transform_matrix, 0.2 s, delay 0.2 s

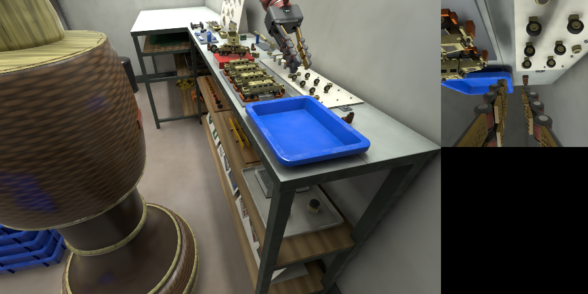R 636 23 865, 0 -85 -53, 100 -1 0, 21. Base. Camera 303 -500 1052, 16 77 -62, 97 -23 -4
matrix: 0.007 1.000 -0.003 0.636 0.531 -0.006 -0.848 0.023 -0.848 0.004 -0.531 0.865; gripper: 0.021
base: 0.000 0.000 0.000

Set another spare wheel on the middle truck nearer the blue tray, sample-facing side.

matrix: 0.003 1.000 -0.001 0.661 0.536 -0.002 -0.844 -0.008 -0.844 0.002 -0.536 0.840
